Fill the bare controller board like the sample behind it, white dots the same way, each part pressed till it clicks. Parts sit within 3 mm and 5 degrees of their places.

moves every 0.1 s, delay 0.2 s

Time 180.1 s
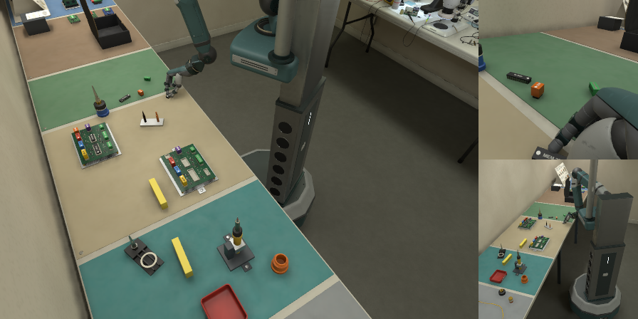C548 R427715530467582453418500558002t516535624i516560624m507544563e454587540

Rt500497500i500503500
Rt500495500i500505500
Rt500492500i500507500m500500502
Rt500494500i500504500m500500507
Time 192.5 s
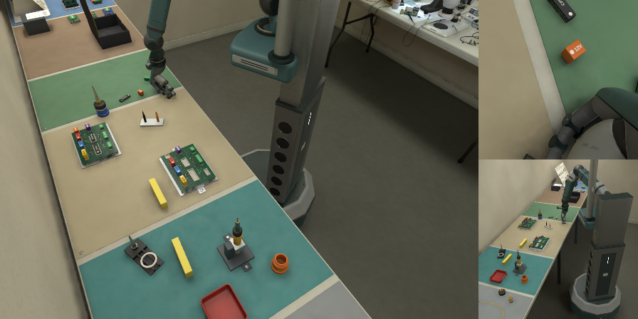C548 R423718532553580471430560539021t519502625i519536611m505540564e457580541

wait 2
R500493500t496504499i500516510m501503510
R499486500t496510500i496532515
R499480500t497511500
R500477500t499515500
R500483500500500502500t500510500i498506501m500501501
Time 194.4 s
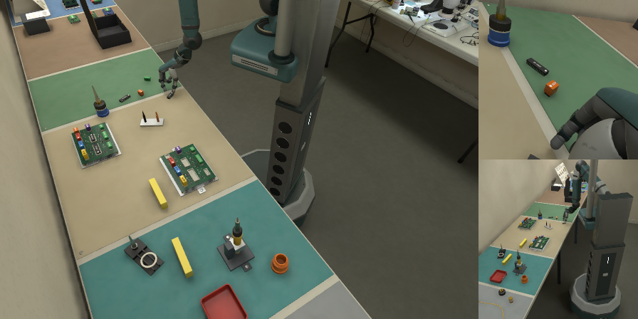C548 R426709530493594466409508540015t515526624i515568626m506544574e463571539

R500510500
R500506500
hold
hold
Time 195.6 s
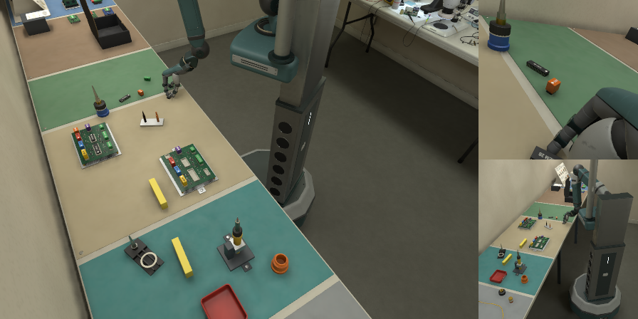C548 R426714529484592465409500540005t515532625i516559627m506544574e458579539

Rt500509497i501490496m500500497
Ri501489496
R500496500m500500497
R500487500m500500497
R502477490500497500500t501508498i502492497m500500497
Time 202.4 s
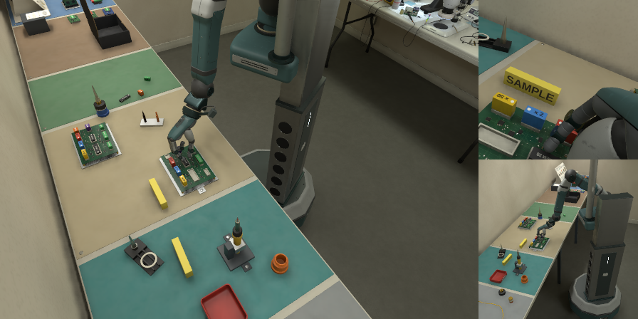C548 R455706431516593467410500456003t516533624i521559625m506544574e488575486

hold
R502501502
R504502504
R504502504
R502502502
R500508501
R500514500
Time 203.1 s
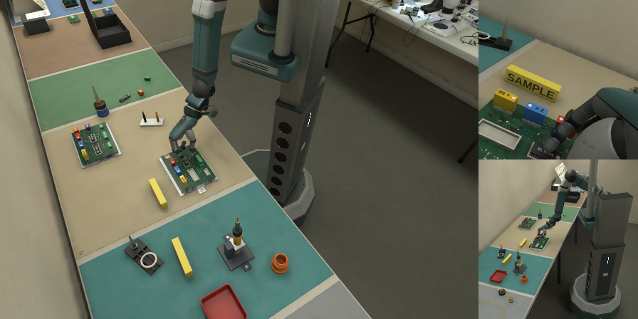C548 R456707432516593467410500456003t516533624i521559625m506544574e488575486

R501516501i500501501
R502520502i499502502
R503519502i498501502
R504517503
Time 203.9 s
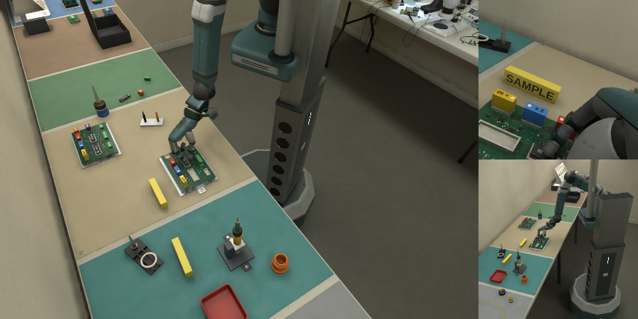C548 R455708432515593465410498456001t516534624i520554624m506544574e487577485

Ri504509502
Ri503497499
Ri501492498
Ri499492498
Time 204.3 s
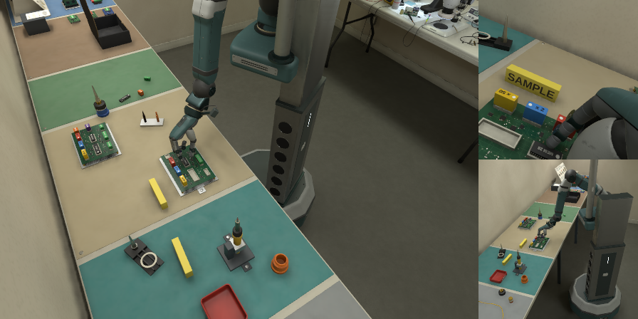C548 R456707432516593467410500456007t516534624i520568628m506544574e488575486

R500498500t500494500i496499499
R500491500t499492500i494507499
R498482503
R490477514499505500500
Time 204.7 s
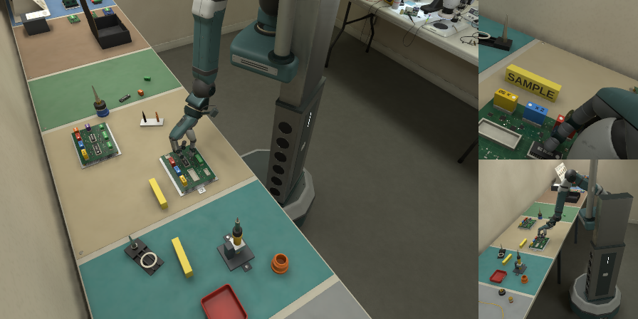C548 R456707432516593467410500456005t516533624i520560626m506544574e488575486

R480477528498510499500t500499500
R470484541497514499500
R465493548496516499500
R463498551496518500500
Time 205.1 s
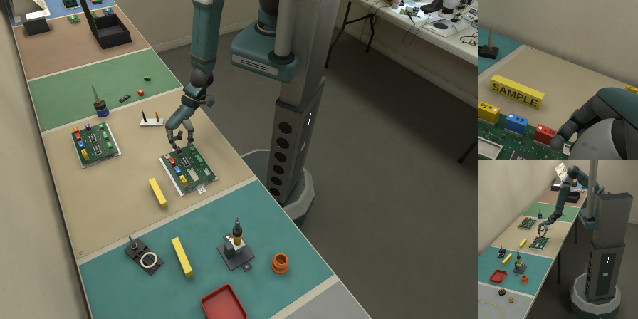C548 R451698438514592465407500462015t515526624i516567625m506544574e488567493

R462499552496518500500
R462500553496518500500
R462501553496518500500
R462501553496518501500
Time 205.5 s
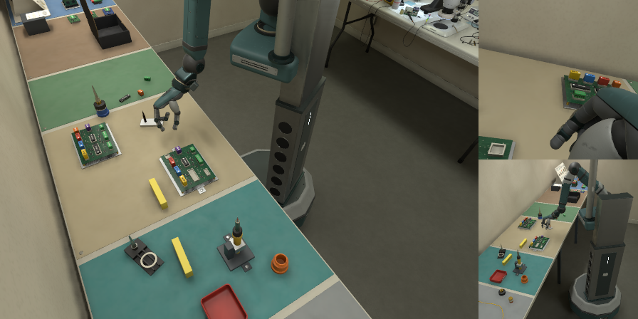C548 R436696458505590456401499487015t515526624i516567625m506544574e481565503

R462501553496518501500
R461501554496518501500
R461501554496518501500
R462501553496517501500
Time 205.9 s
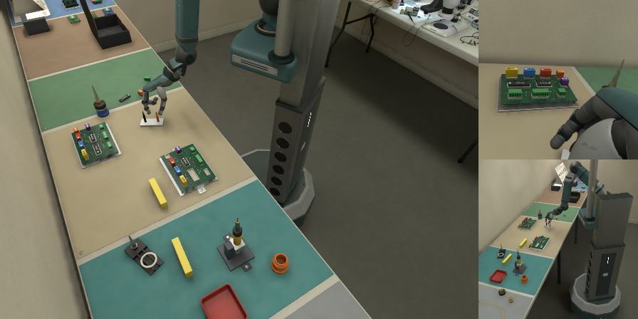C548 R420696480493587451401499513015t515526624i516567625m506544574e473567514

R462503553496517502500
R462506553496516502500
R463509553496515502500
R466514549496514502500
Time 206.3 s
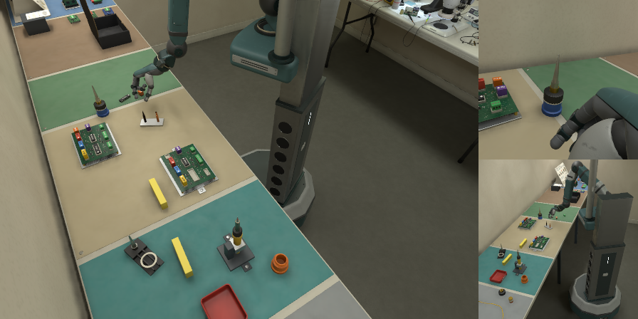C548 R404696501479583449407500538015t515526624i516567625m506544574e466570526

R471519543497512502500
R480521530498508502500
R490519517499504501500
R496511507
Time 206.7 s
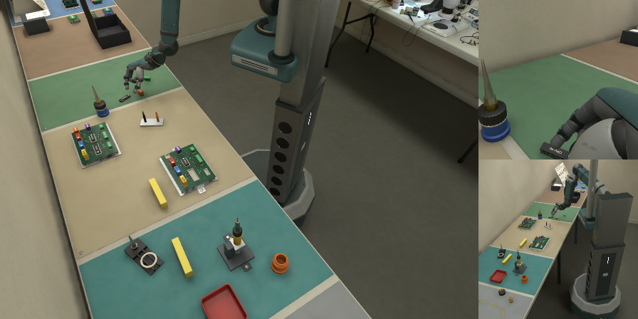C548 R389702521467580449417500556015t515526624i516567625m506544574e459578536

R499503503
hold
hold
R495503500
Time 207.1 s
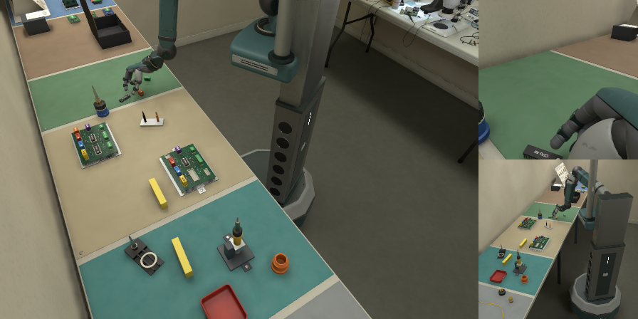C548 R386707525464579450419500559015t515526624i516567625m506544574e456583538

R489506500
R484511500499501501500
R483516500
R489516500
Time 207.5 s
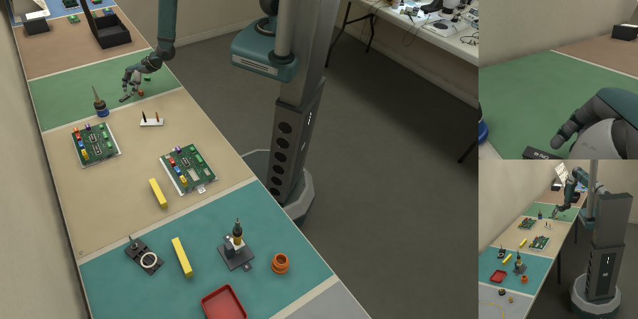C548 R385708525464579450419500559015t515526624i516567625m506544574e455585538

R497512501
R501506501
R500502501
hold
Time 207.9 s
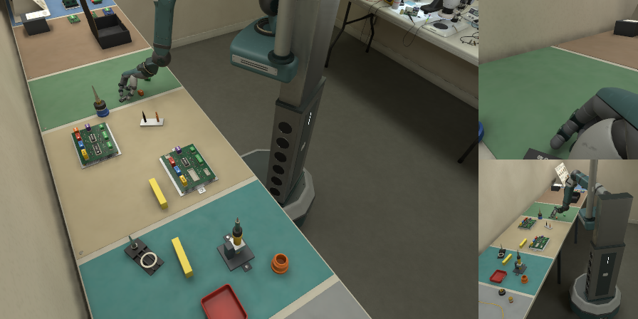C548 R379714525463578450419500559015t515526624i516567625m506544574e452592538

hold
Rt500506500i499496500
hold
Ri500496500
Rt500505500i501495500
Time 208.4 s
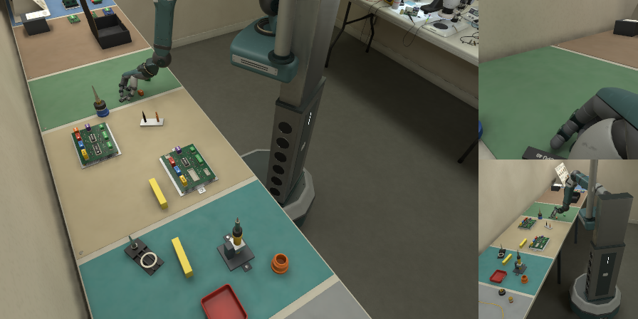C548 R379715525463578450420500559014t515526624i515567625m506544574e452592538

Rt499505500
Rt499505500i500495500
Rt499505500i500495500
Rt499504499i500497499
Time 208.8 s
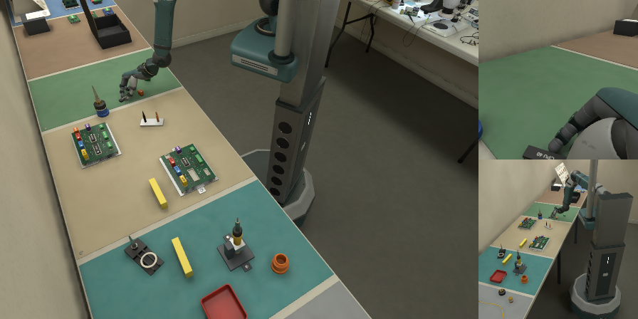C548 R379715525463578450420500559005t516533625i516561625m506544574e452592538

Rt500508497i501493497m500500497
Rt500510496i501492496
R500499500t500507497i501495498m500500497
R500493502t499504499i500498500m500500497
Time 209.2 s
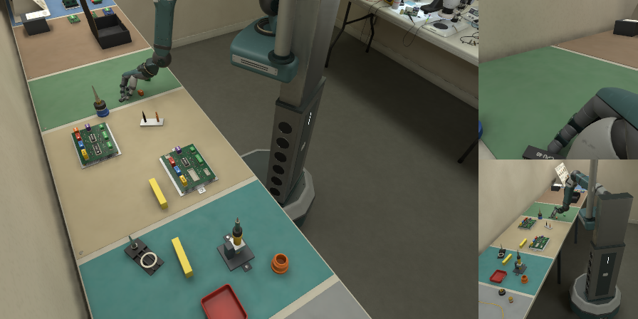C548 R379715525463578450420500559003t516534625i516559625m506544574e452592538

R500487506500501500500t500503499m500500497
R501489522500504500500m500500497
R502495539500508500500i501496498
R502499549500509500500
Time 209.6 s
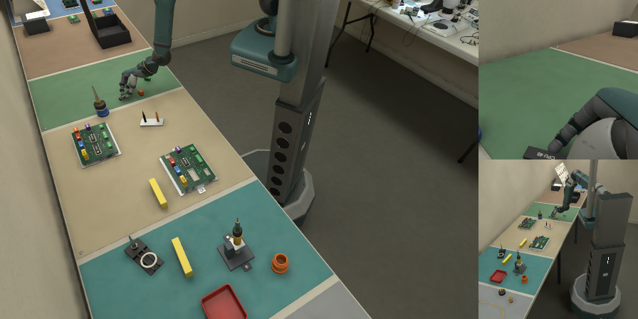C548 R379712526463578450420500560003t515534624i515560626m506544570e453590539

R502500549500509500500
R502500545500509500500
R502500539500507500500
R501504530500505500500
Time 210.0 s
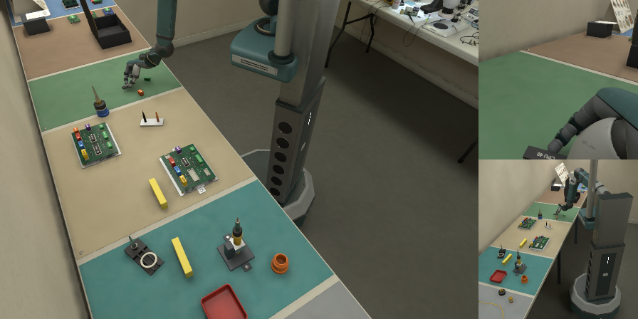C548 R380711544457578455428500569003t515534624i516560625m506544568e453588548

R501508521500504500500
R501509511
R501508505
R500505502
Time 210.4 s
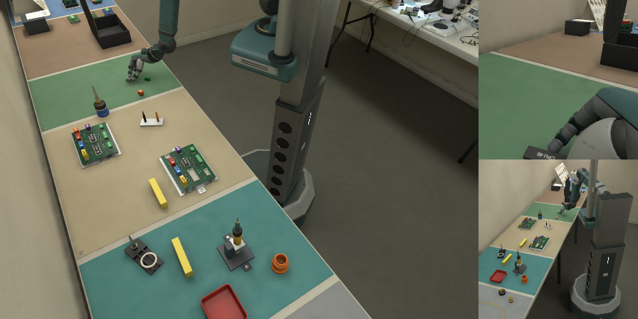C548 R380712557453578459434500575003t515534624i516560625m506544568e453590555

hold
hold
hold
Rt500502500i500499500
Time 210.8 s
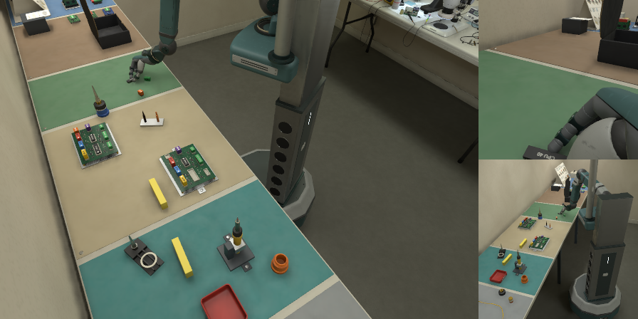C548 R380715558453578459434500576003t515534624i516560625m506544568e453592556

Rt499500500i500500501
Rt500498500i500502500
Rt500495500i500504500
Rt500492500i500506499m500500502
Rt499492500i499505500
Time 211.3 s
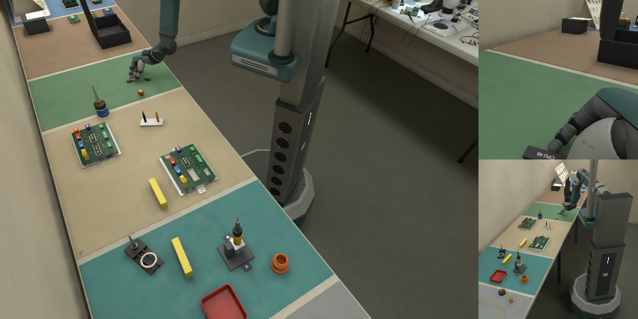C548 R380715558453578459434500576005t515533624i516561626m506544568e453592556

Rt499493500m500500502
Rt499495500m500500502
R500495500i500501500m500500502
R500486500m500500502
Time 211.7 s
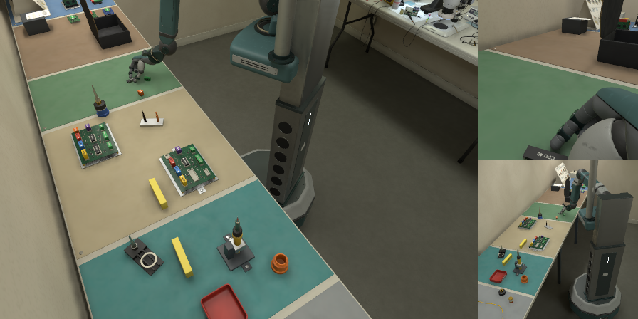C548 R380715558453578459434500576015t515526624i515567625m506544570e453592556

R499481499505495497500t500501500m500500502
R498483497513487493500t500503500m500500502
R497488496519481490500
R496493495522477488500
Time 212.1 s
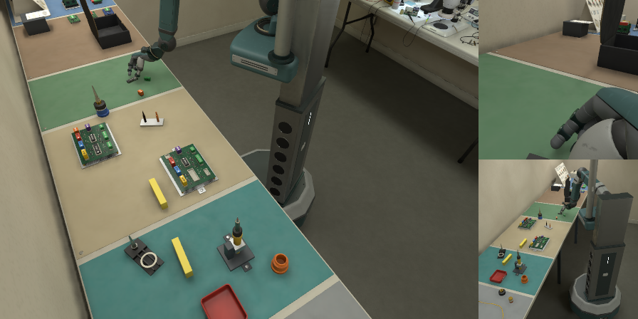C548 R380710558455580460432499574018t515523624i516568625m506544572e455587555

R496496495522475487500m500500501
R497497495521474487500
R497498494520473488500
R497498494520472489500
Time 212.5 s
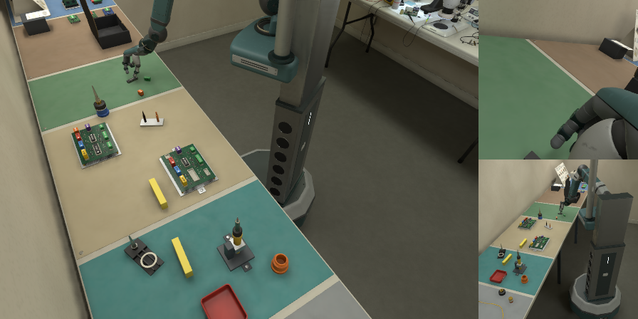C548 R380707557481595477412494547016t515526624i516568625m506544574e457582553

R498498494519472489500
R498498494518471489500
R498499494517471489500
R498500494516470490500
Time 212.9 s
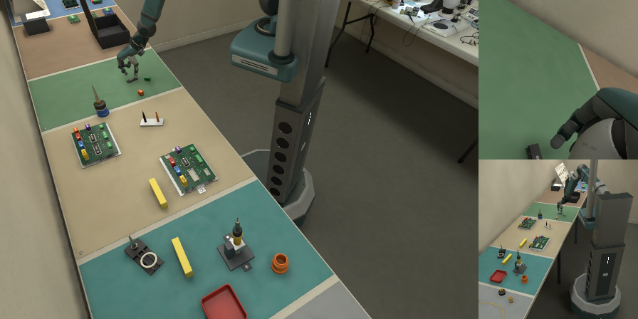C548 R380707556502600503400502507016t515526624i516568625m506544574e457581551

R499500494515470490500
R500500494514469490500
R500500494514468490500
R500500495513468490500
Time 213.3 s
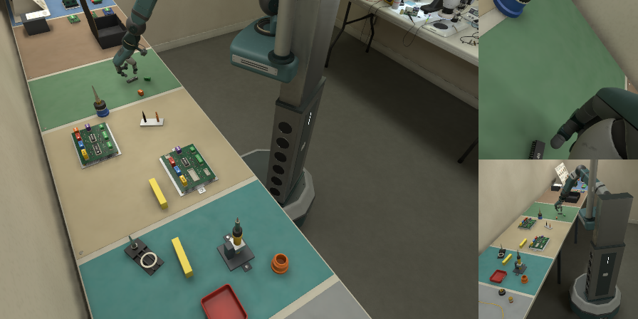C548 R379706555510595530408521466016t515526624i516568625m506544574e456582548

R501499495512468491500
R502499495511468491500
R502500496510467490500
R501500497509467490500
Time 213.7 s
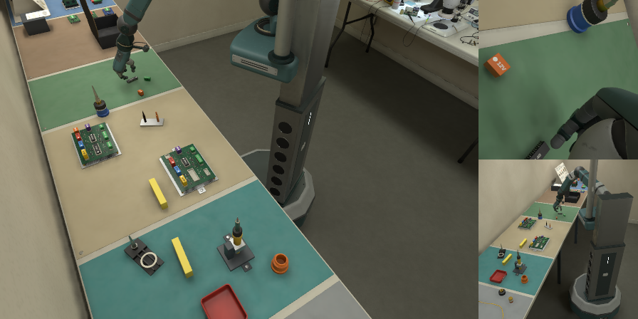C548 R379706553504586551437542434016t515526624i516568625m506544574e455585545

R501499497508467491500
R502499497507466491500
R502499498506466491500
R501499499505466491500
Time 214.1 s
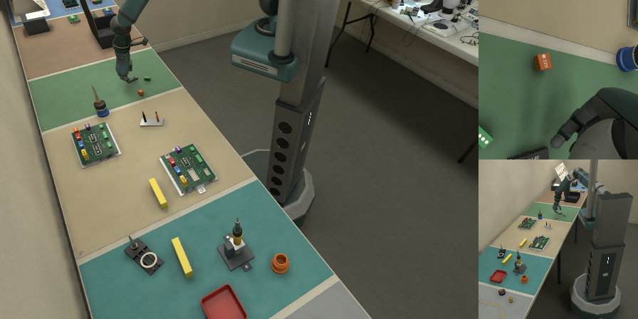C548 R379705552490579560475556421016t515526624i516568625m506544574e454587543

R501499499504467491500
R501499499502469491500
R501499499501475493500
R500499500501483495500
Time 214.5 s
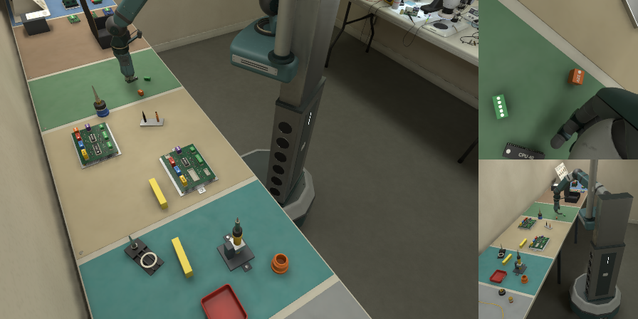C548 R379705551468577554529563428016t515526624i516568625m506544574e453589542

R500499500500490497500
hold
R500500500
hold
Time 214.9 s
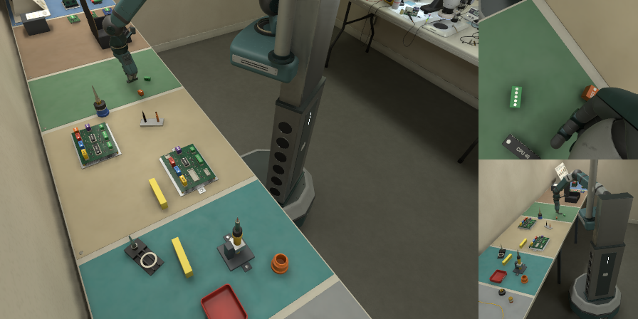C548 R379705550460580545553560440016t515526624i516568625m506544574e452591542

hold
Rt504482500i505489500m499497490
Rt505479500i505479493
Rt504483500i504479492m499497492
Ri500484492
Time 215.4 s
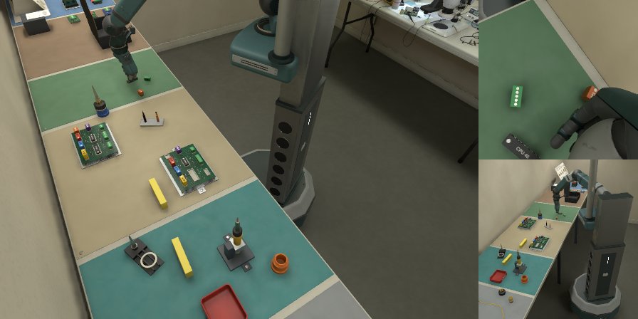C548 R379705550460580545553560440017t516522625i517566625m506543572e452591542

Ri499489492
Rt500499500
hold
hold
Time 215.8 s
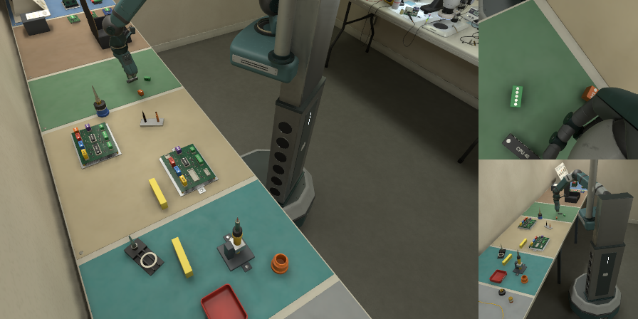C548 R379705550460580545553560440021t520506625i520543617m505540564e452591542

hold
R502507503500499500500
R505516506
R507525508500498500500
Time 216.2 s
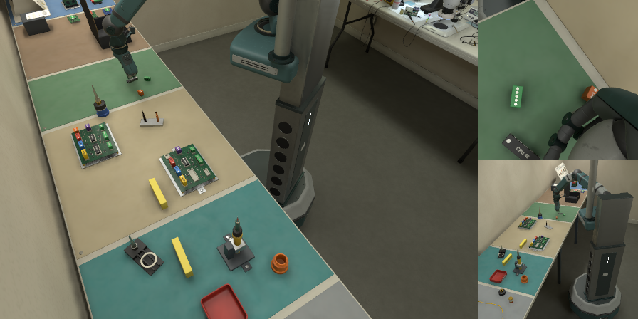C548 R379705550460580545553560440019t520505625i520538612m505540564e452591542

R507529508500498500500
R505524505
R502516502
R500508500
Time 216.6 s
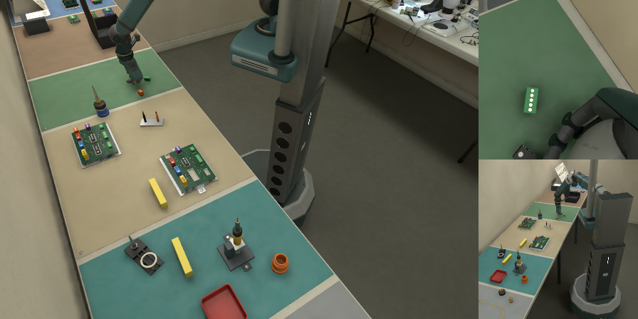C548 R382716553459580544555560442019t520505625i520538612m505540564e450596544

hold
hold
Ri500501501
Rt498507500
Rt496506500
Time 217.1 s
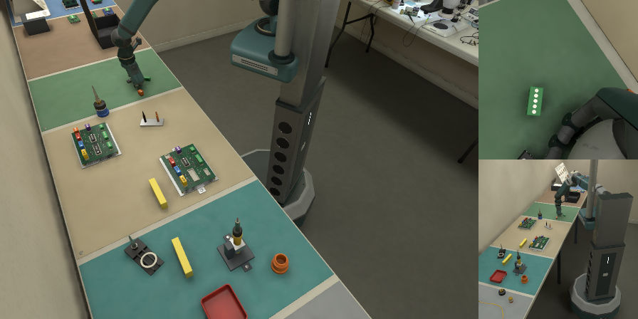C548 R382718553459580544555560442018t520505625i519537611m505540564e450599544

hold
Rt498504501
hold
Rt500504501
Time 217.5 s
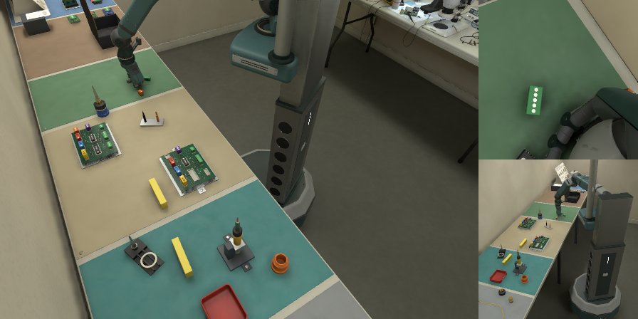C548 R382718553459580544554560442013t516511625i519536611m505540564e450599544

Rt500505500
Rt500506500
Rt501506500
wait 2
R500501500500503500500
R499501499500508500500
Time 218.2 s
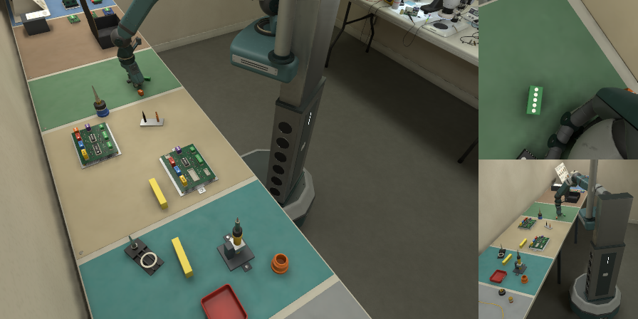C548 R382718553459580544554560442009t516514626i519537611m505540564e450599544

R497501498500514500500
R496501498500519500500
R495501498500524500500
R494501498500528500500
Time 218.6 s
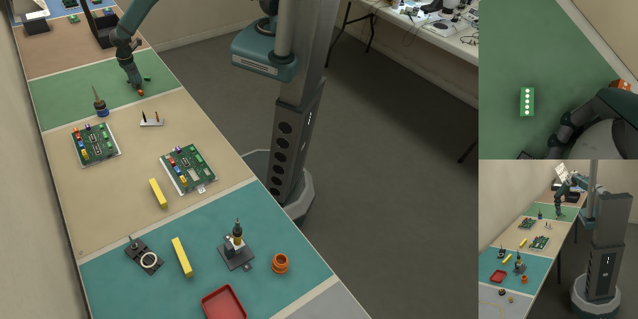C548 R381718553466580550545560434009t516515626i519537611m505540564e449600543

R493501499500530500500
R493502500500530500500
R493502501500530500500t503504500
R493501501500530500500t504504500
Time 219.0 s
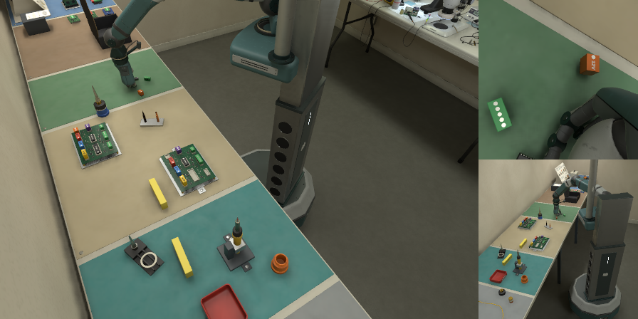C548 R380718553485580558519560423009t515515626i519538612m505540564e448605543

R493501502500529500500
R493501503500529500500
R494502504500530500500t501504500
R494502504500530500500
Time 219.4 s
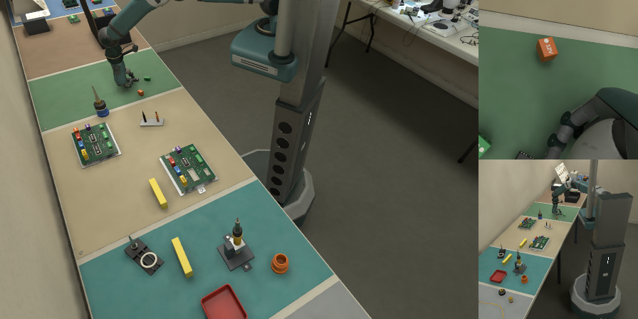C548 R378718553514580558481560422009t517515626i519538612m505540564e447611544

R494501505500530500500
R495501506500530500500
R496502506500530501500
R496501506500530501500
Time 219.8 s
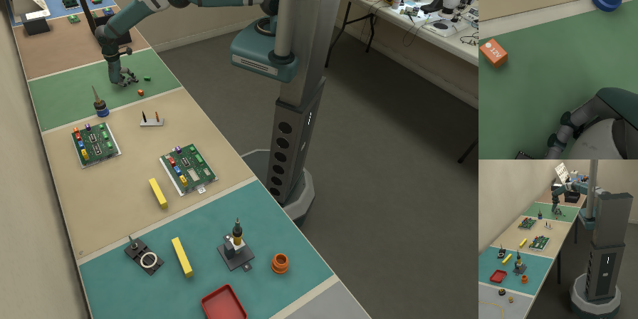C548 R376718554538580547450560438009t517515626i519538612m505540564e447618546

R496501507500530500500
R497502508500530500500
R499502507500529500500
R500502507500530500500
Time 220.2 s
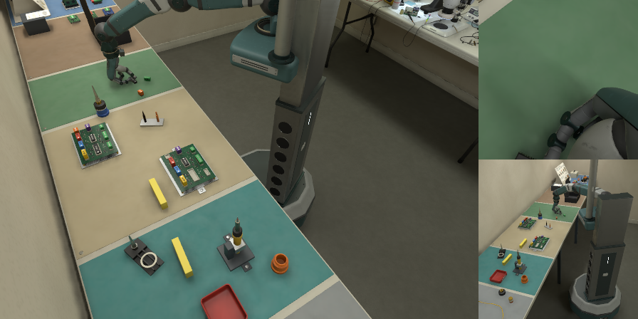C548 R375718556554580526428560465009t517515626i519538612m505540564e447623549

R500502508500530500500
R501501508500530500500
R502501508500530500500
R502501507500530500500
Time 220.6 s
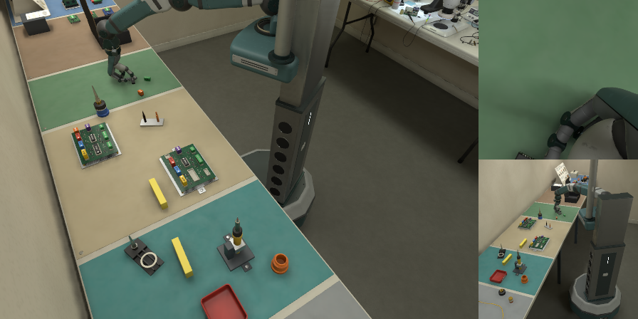C548 R375718558560580501420560498009t517515626i519538612m505540564e447624552

R503501507500530500500
R503502506500529501500
R504501506500526500500
R504501505500522500500
